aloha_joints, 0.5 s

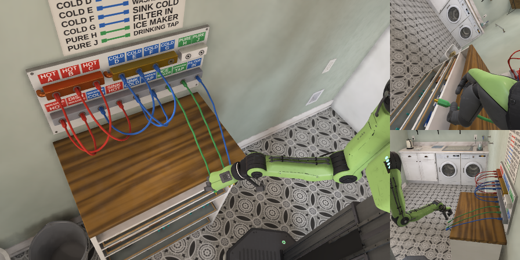R joints -8 0 92 -47 -35, 434 -176 869, 9 -34 -93, 89 46 -8, 12, tips 18 28 106, 18 66 108, 6 43 74, -10 40 66. Torso joints 920. Base. Camera 613 347 1904, -6 -60 -80, -99 -7 13
[-0.140, 0.000, 1.612, -0.821, -0.609, 0.12, 0.018, 0.028, 0.106, 0.018, 0.066, 0.108, 0.006, 0.043, 0.074, -0.010, 0.040, 0.066, 0.920, 0.000, 0.000, 0.000]

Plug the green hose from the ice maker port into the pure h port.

[-0.120, 0.047, 1.446, -0.598, -0.520, 0.13, 0.018, 0.028, 0.106, 0.018, 0.067, 0.108, 0.006, 0.044, 0.074, -0.010, 0.040, 0.065, 0.920, 0.000, 0.000, 0.000]
